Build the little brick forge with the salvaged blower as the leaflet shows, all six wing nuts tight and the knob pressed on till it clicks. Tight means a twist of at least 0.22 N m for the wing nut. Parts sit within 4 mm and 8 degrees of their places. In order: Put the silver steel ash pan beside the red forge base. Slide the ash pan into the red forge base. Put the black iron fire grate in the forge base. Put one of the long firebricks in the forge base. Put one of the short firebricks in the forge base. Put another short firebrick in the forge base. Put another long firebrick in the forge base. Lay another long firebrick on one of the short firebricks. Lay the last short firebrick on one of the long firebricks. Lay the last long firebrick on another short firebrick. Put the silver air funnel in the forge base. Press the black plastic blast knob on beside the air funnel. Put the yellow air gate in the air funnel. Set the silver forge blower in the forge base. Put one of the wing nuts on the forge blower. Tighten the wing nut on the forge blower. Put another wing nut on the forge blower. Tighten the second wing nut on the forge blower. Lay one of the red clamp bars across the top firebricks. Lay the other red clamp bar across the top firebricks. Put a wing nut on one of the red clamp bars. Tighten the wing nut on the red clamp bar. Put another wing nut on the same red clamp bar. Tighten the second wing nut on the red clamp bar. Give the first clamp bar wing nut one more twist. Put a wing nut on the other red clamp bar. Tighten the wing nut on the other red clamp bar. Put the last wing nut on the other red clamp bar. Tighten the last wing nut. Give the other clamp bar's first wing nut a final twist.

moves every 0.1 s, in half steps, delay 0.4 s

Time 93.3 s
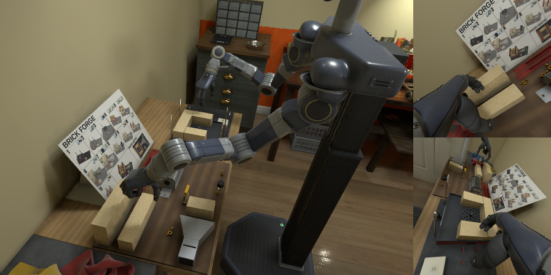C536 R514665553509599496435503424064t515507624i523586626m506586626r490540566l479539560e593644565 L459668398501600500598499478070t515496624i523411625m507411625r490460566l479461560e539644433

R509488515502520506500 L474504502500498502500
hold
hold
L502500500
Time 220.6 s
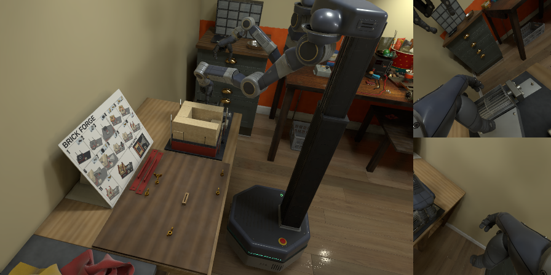C536 R536642643500600500402500521064t515507625i524586625m506586625r490540566l479539559e618635612 L517681593503600499478500402078t515499624i524406626m507406626r490459566l479461560e562622515

L502424498
L502444498
L502468498
hold
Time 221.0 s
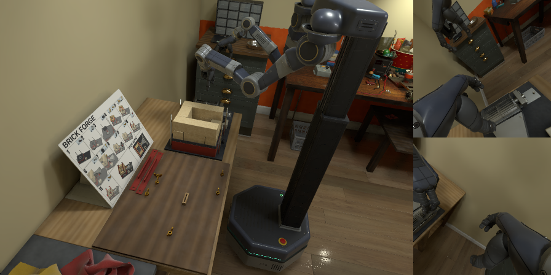C536 R536642642500600500402500521064t515507625i524586625m506586625r490540566l479539559e618635612 L517659592502600499478500402080t515501624i524406626m507406626r490459566l479461560e561621515

hold
hold
hold
B500504500
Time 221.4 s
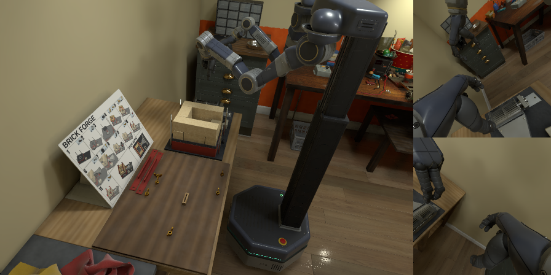C536 R536642642500600500402500521064t515507625i524586625m506586625r490540566l479539559e618635612 L517647593503600499478500402080t515501624i524406626m507406626r490459566l479461560e559619517

B499515500
B498527500
B498530500
B499522501
hold
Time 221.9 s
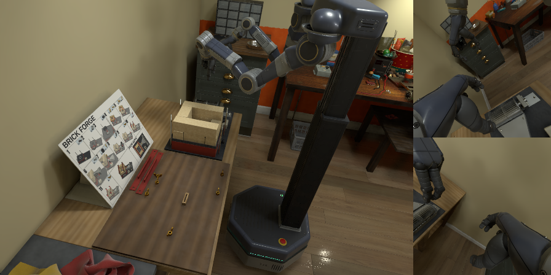C536 R536642642500600500402500521064t515507625i524586625m506586625r490540566l479539559e618635612 L517647592503600499478499402080t515501624i524406626m507406626r490459566l479461560e559618516

hold
hold
hold
hold
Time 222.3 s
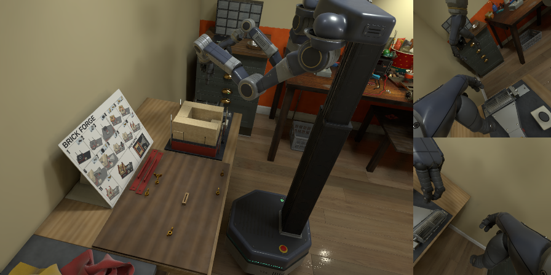C536 R533641627500600501402500521064t515507625i524586625m506586625r490540566l479539559e616636601 L515646578503600500478501402080t515501624i524406626m507406626r490459566l479461560e557619505

hold
hold
hold
hold
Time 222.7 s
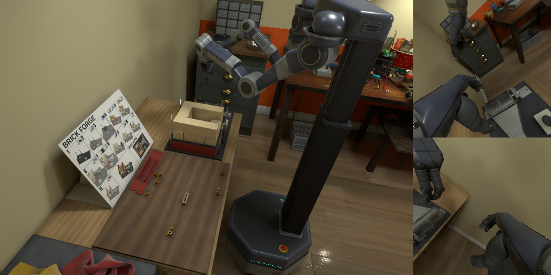C536 R534643633500600500402500521064t515507625i524586625m506586625r490540566l479539559e616635601 L516647583503600499478499402080t515501624i524406626m507406626r490459566l479461560e557618506

hold
R502498498 L502498498
hold
Re497506510 Le496506502
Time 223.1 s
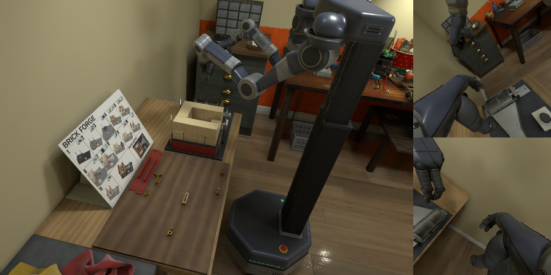C536 R534642630500600501402500521064t515507625i524586625m506586625r490540566l479539559e616635601 L515647580503600499478500402080t515501624i524406626m507406626r490459566l479461560e557619505

Re493512516 Le494512504
R502496498e491514519 L502496498e494514506
Re491514521 Le492514507
Re492516525 Le492518507
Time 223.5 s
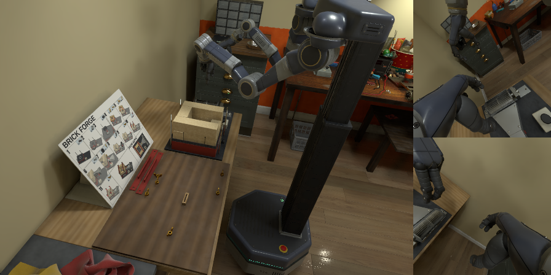C536 R534642631500600500402500521064t515507625i524586625m506586625r490540566l479539559e616635601 L515647581503600499478500402080t515501624i524406626m507406626r490459566l479461560e557618505

Re490518527 Le491520509
Re486520529 Le491522509
Re486520529 Le489522511
Re486520529 Le491522511
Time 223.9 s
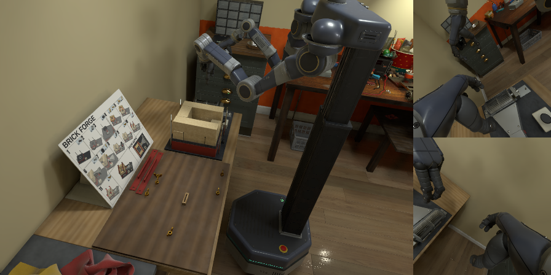C536 R534642631500600500402500521064t515507625i524586625m506586625r490540566l479539559e615639604 L515647581503600499478500402080t515501624i524406626m507406626r490459566l479461560e556622506

Re484518529 Le489520511
Re484518529 Le489520511
Re484516529 Le489520511
Re484516527 Le489520511
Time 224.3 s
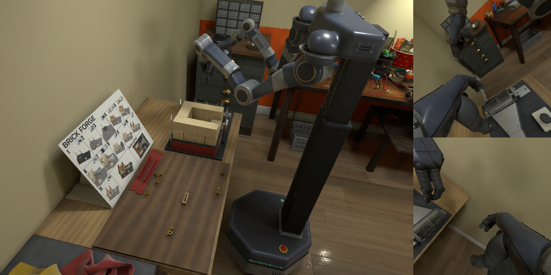C536 R534642631500600501402500521064t515507625i524586625m506586625r490540566l479539559e613643610 L515647581503600499478500402080t515501624i524406626m507406626r490459566l479461560e555627508

Re484516525 L502498498e489518511
Re484514523 Le491518509
R502500498e485512521 Le491514509
Re489510517 Le492512507
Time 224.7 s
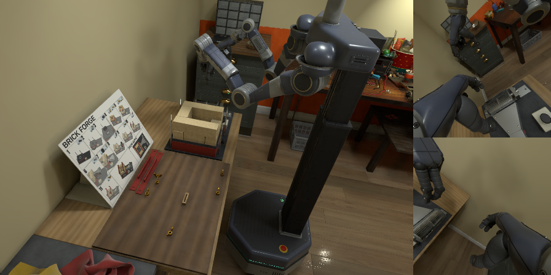C536 R534642631500600501402500521064t515507625i524586625m506586625r490540566l479539559e610647616 L515647581503600499478500402080t515501624i524406626m507406626r490459566l479461560e553633510

Re491508513 Le494508506
Re493506509 Le496506504
R502500498 L502502498
R502500498e496502504 Le498502502
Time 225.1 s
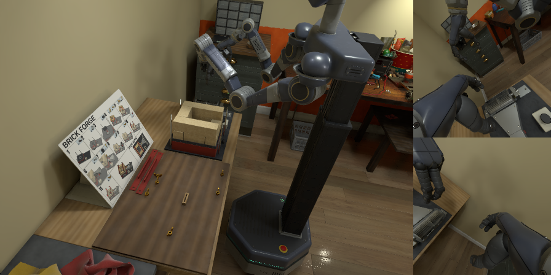C536 R534642631500600501402500521064t515507625i524586625m506586625r490540566l479539559e606651621 L515647581503600499478500402080t515501624i524406626m507406626r490459566l479461560e551637512

hold
hold
hold
hold
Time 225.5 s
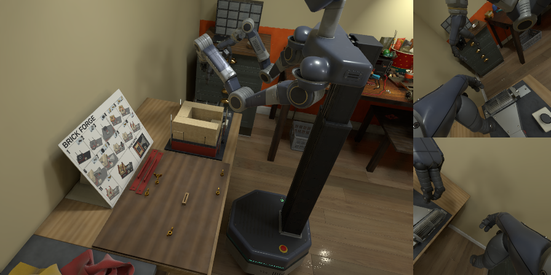C536 R534642631500600500402500521064t515507625i524586625m506586625r490540566l479539559e605652623 L515647581503600499478500402080t515501624i524406626m507406626r490459566l479461560e550639513

Ri500501500
Rt500496501i498506501m500488496
Rt500489500i495512500m499470483
Rt500484499i494516499m500462465 L502498496
Rt500485498i493513498m501471456
hold
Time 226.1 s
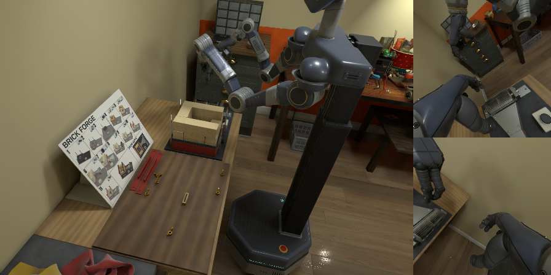C536 R534642631500600500402500521064t515507625i524586625m506586625r490540566l479539559e605652623 L515647581503600499478500402080t515501624i524406626m507406626r490459566l479461560e550639513

hold
Rm500500495
Rm500500498
Rt500507501i500493501 L501500482500498500500
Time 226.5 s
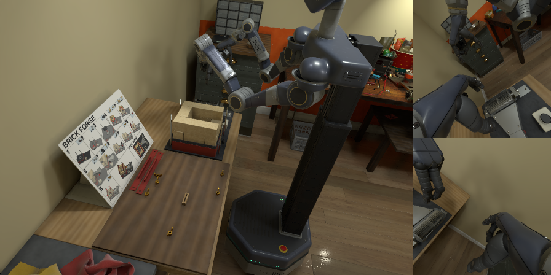C536 R534642631500600500402500521068t515492624i518604625m505547591r490540566l479539559e605652623 L515647581503600499478500402080t515501624i524406626m507406626r490459566l479461560e550639513

Rt500511501i500488501 L500502446500492500500
Rt500513501i500489500 L498506414500486500500
Rt500512500i500494499 L497508396500484500500
Rt500512500i500492499 L497508390500484500500
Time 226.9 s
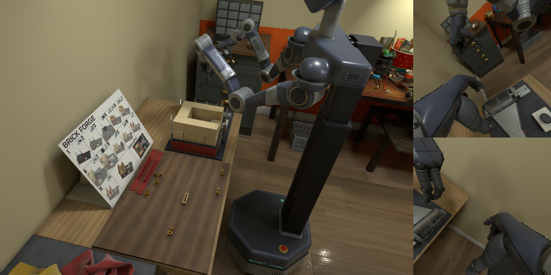C536 R534642631500600500402500521071t515488623i515604624m506544575r490540566l479539559e605652623 L515647581503600499478500402080t515501624i524406626m507406626r490459566l479461560e550639513

Rt500513500i500488500 L499508390500484500500
Rt500513500i500488500 L499508390498482500500e502538446
Rt500511500i500488500 L497506388498482500500e486534417
Rt500509500i500488500 L496506386500484500500e477530391
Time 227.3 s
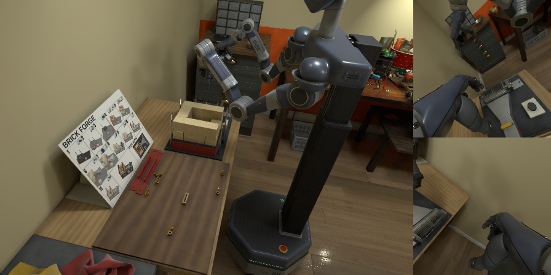C536 R534642631500600500402500521050t515502624i515590625m506544575r490540566l479539559e605652623 L514648565503600500487500401080t515501624i524406626m507406626r490459566l479461560e551648506

Rt500508500i500488500 L496508386500484500500e482524387
Rt500509500i500495500 L499510388498484498500e493518390
Rt500508500i500494500 L499508390498482498500e503512396
Rt501508498i501490497m500500499 L499508390500482500500e512510403
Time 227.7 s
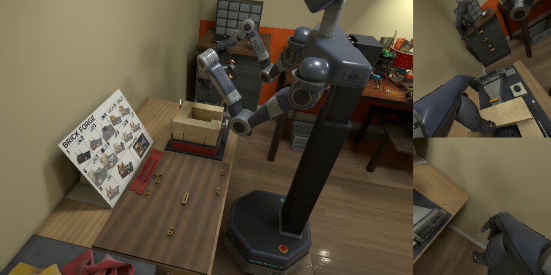C536 R534642631500600500402500521028t515517624i515577625m506544575r490540566l479539559e605652623 L514650541502600500501500400080t515501624i524406626m507406626r490459566l479461560e551657492

Rt500501500i500497500m500500499 L497508390500484500500e520508408
Rt500508498i501492498 L497508390500484500500e524504414
Rt502522492i503481492m500500497r500500497l500501498 L497508390500484500500e529502422
Rt500502500i500498500m500500501r499500500l501500500 L497508390500484500500e531502428
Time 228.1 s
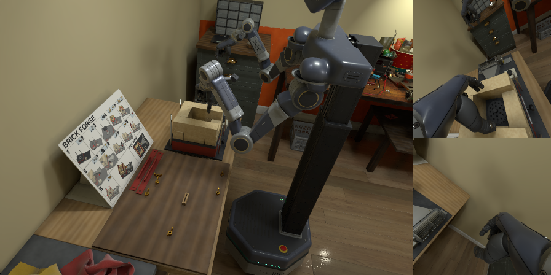C536 R534642630500600500402500521013t515527625i515567626m506544575r490540566l479539559e605652623 L513652517501600500514500401080t515501624i524406626m507406626r490459566l479461560e550662467

Rt499493502i498509503r500500501l500500501 L497508390498482500500e534498434
Rt499490503i498511504 L497508390498482500500e536496439
L499508390500482500500e536494445
L499508390500484500500e538490445
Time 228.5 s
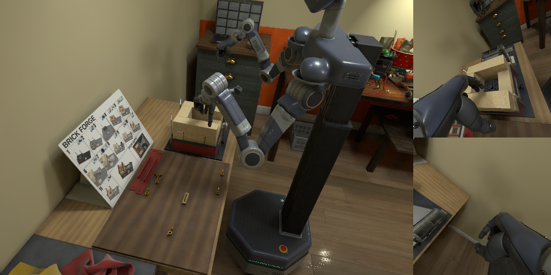C536 R534642631500600500402500521000t516538622i517554622m506544573r490540565l479539559e605652623 L512654493501600501526500403080t515501624i524406626m507406626r490459566l479461560e556664448

L497508392498484500500e540482439
L497508392498482500500e544476433
L497508392500482500500e547470431
L497506392500484500500e550464435
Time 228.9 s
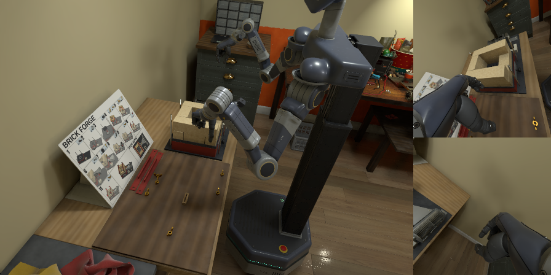C536 R534642630500600500402500521007t515531624i515562626m506544575r490540566l478539560e605652623 L511656468501600501539500408080t515501624i524406626m507406626r490459566l479461560e565664435

L499506392500484500500e550458439
L499508402498484500500e543462449
L499506420498486502500e526476470
R501500484e502498502 L499502448500492502500
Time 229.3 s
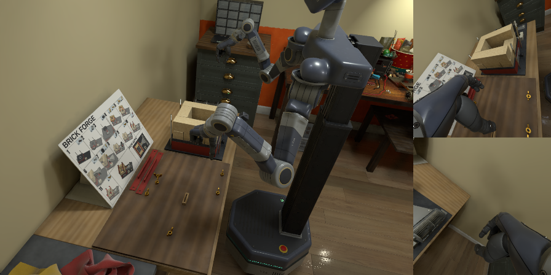C536 R534642630500600500402500521007t515531624i515562626m506544575r490540566l478539560e605652623 L510658444501600501551500414080t515501624i524406626m507406626r490459566l479461560e575659421

R501502452e508496505 L501500478
R503504422e515490513
R503506402e511480519
R502506414e505478520 L504498500
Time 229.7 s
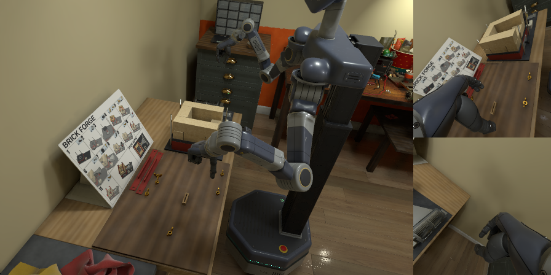C536 R534642630500600501402500521007t515531624i515562626m506544575r490540566l478539560e605652623 L509660423500600500560500420080t515501624i524406626m507406626r490459566l479461560e584652410

R503502456e501486512
hold
hold
hold
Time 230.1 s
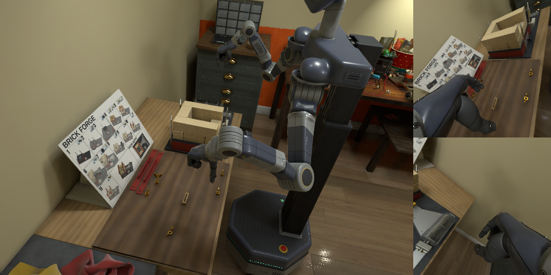C536 R534643615500600501402500521007t515531624i515562626m506544575r490540566l478539560e607650626 L509660420500600501561500421080t515501624i524406626m507406626r490459566l479461560e584651410

hold
hold
L502500502
hold
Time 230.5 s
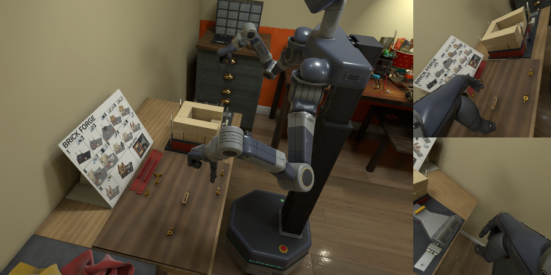C536 R534643609500600501402500521007t515531624i515562626m506544575r490540566l478539560e607648627 L509660420500600500561500421080t515501624i524406626m507406626r490459566l479461560e584651410

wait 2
R501502454e493480513 L502500500
R502504406e482454527
R503506390e466438532
R501506392e446428530
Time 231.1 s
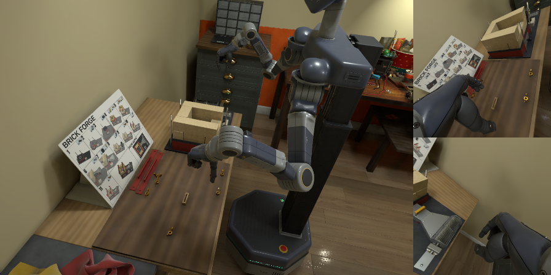C536 R534643609500600501402500521007t515531624i515562626m506544575r490540566l478539560e607648627 L509660420500600500561500421080t515501624i524406626m507406626r490459566l479461560e584651410

R501508392e427418521
R503508392e410408506
R503506392e399406491
R503506394e392406467
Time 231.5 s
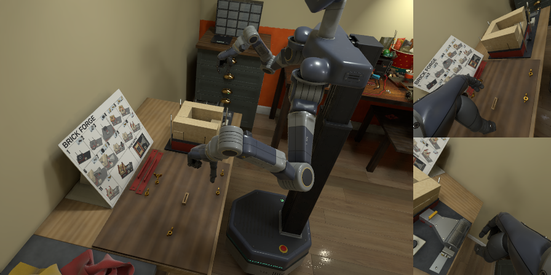C536 R534644593500600501402499521007t515531624i515562626m506544575r490540566l478539560e603640632 L509660420500600500561500421080t515501624i524406626m507406626r490459566l479461560e584651410

R503506392e388412443
R501506392e393422425
R501504394e404436410
R503506394e415444399
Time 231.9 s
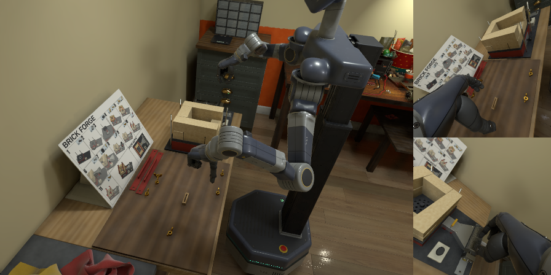C536 R534646569500600501402499521007t515531624i515562626m506544575r490540566l478539560e584620633 L509660420500600500561500421080t515501624i524406626m507406626r490459566l479461560e584651410

R503506394e429454391
R503506394e443458390
R503504394e454476389
R503504394e464494386
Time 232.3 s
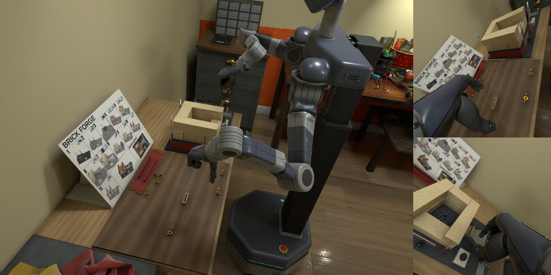C536 R533647545500600501402500521007t515531624i515562626m506544575r490540566l478539560e560602617 L509660420500600500561500421080t515501624i524406626m507406626r490459566l479461560e584651410

R503506394e474504387
R503506396e485506391
R503508396e493510396
R501508396498500500500e501512400
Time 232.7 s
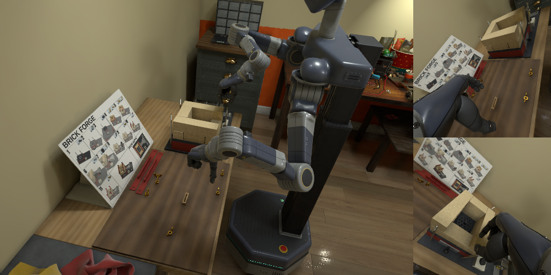C536 R533649521500600501402499521007t515531624i515562626m506544575r490540566l478539560e547594592 L509660420500600500561500421080t515501624i524406626m507406626r490459566l479461560e584651410

R501516396e509516399
R503528400e516520405
R504546412e520530412
R501566426e521538428
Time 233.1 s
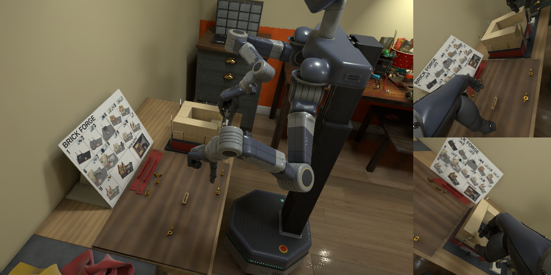C536 R534651497500600501402500521007t515531624i515562626m506544575r490540566l478539560e543595567 L509660420500600500561500421080t515501624i524406626m507406626r490459566l479461560e584651410

R501586448e520550447
R502600470e516562469
R501606488
R502604498
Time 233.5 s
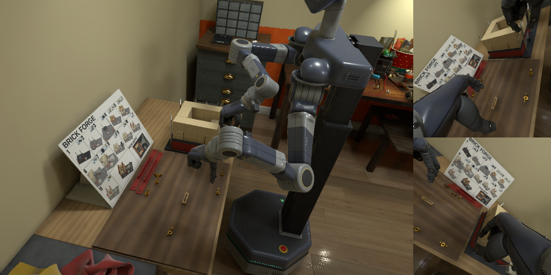C536 R534657475501600501402500521007t515531624i515562626m506544575r490540566l478539560e546599545 L509660420500600500561500421080t515501624i524406626m507406626r490459566l479461560e584651410

R502588502
R502570504
R502538502
R502512502
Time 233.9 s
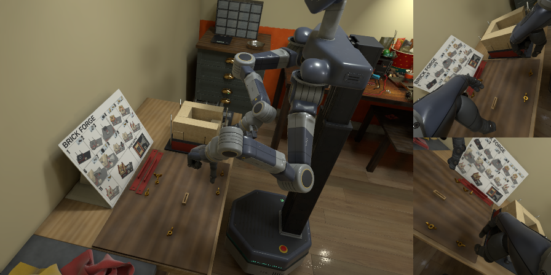C536 R534679466500600501402500521007t515531624i515562626m506544575r490540566l478539560e550612536 L509660420500600501561500421080t515501624i524406626m507406626r490459566l479461560e584652410

R502500502
Re500494500
hold
hold
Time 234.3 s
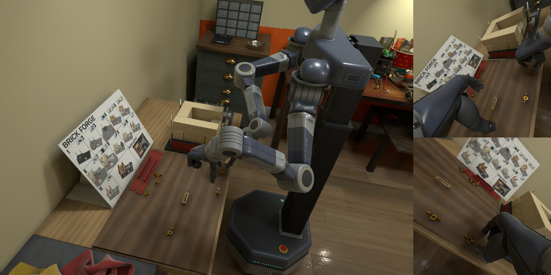C536 R534694466500600501402500521007t515531624i515562626m506544575r490540566l478539560e552621535 L509660420500600500561500421080t515501624i524406626m507406626r490459566l479461560e584651410

hold
hold
hold
R502498504 L502496504
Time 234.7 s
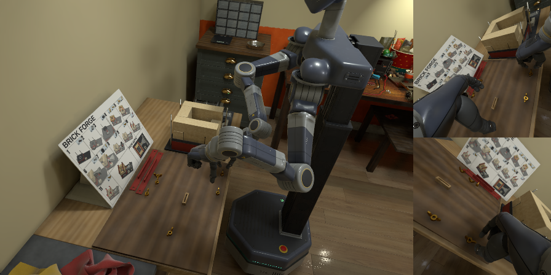C536 R534694466500600500402500521007t515531624i515562626m506544575r490540566l478539560e552620535 L509660420500600501561500421080t515501624i524406626m507406626r490459566l479461560e584651410

hold
R502498502
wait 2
R502514500
R500528498498498500500
R502530500
R502524502
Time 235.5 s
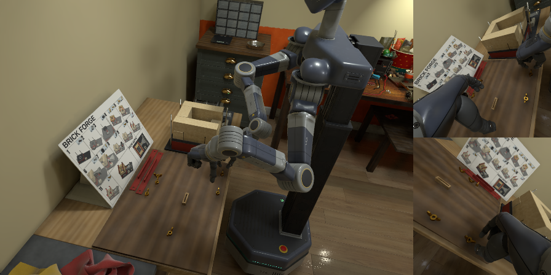C536 R534694466500600500402500521007t515531624i515562626m506544575r490540566l478539560e552620535 L509660420500600501561500421080t515501624i524406626m507406626r490459566l479461560e584651410

R502514502
hold
hold
Rt500504500i501495500
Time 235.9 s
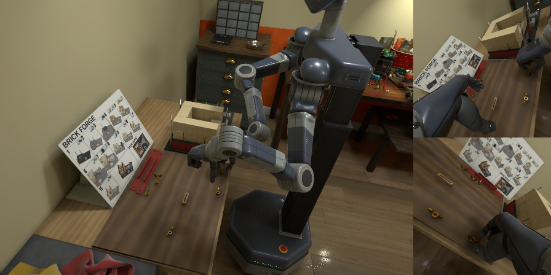C536 R533699466500600500402500520007t515531624i515562626m506544575r490540566l478539560e553623535 L509660420500600501561500421080t515501624i524406626m507406626r490459566l479461560e584651410

Rt500505500i501494500
Ri501494500
Rt500504500i500494500
Rt500504500i500494500
Ri501494499
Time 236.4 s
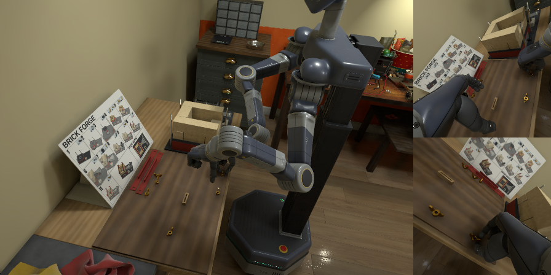C536 R533701466500600500402500520007t515531624i515562626m506544575r490540566l478539560e554624535 L509660420500600501561500421080t515501624i524406626m507406626r490459566l479461560e584651410

Rt500504500
Rt500502499i501496499m500500499l500500499
Rt501506498i501494498m500500497r500500497l501500497
Rt501505498i501493498
